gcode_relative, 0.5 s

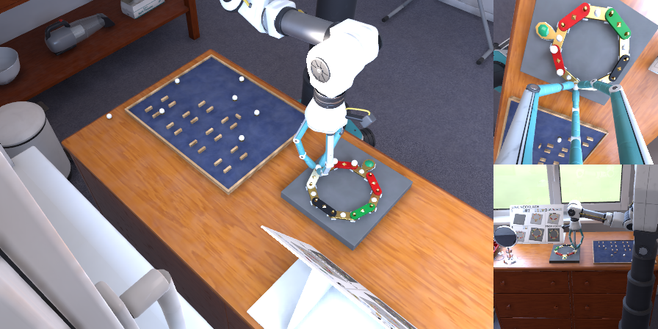R 482 -344 49, 0 0 -100, 27 -96 0, 9, tips 0 -11 199, 10 6 199, -9 5 199. Base. Camera 998 -736 837, -58 24 -78, 42 91 -3

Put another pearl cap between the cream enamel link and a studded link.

G91 G1 X-0.3 Y1.0 Z-0.1 A0.0 B0.0 C0.0 S15.6
M100 (thumb) 0.0 -8.1 2.0
M100 (index) 10.7 5.7 3.2
M100 (middle) -10.6 4.6 3.2
